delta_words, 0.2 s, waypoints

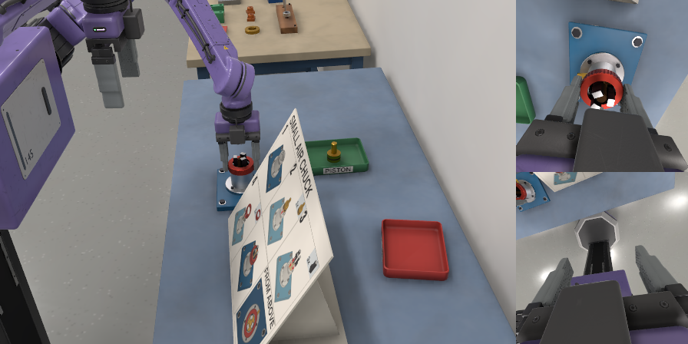R -232 413 850, 0 100 0, -6 0 -100, 94. L -77 761 1132, 0 100 0, -100 0 0, 58. Base. Camera 835, -3 57 82, 100 5 0

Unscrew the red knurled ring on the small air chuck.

R right 1 L right 0 ccw 36 close 10 B500500500
